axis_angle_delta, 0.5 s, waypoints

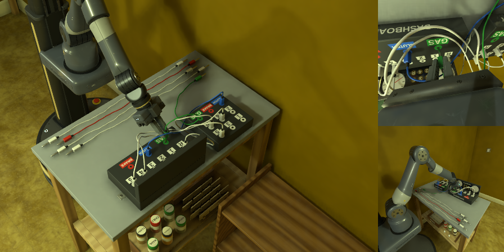R 662 -55 900, 60 17 -78, -26 97 1, 13. Base. Camera 1470 -730 2144, -47 46 -75, 68 73 2

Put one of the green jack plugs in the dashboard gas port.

position: 0.0 -0.1 -0.9; gripper: 0.0
base: 0.0 0.0 0.0
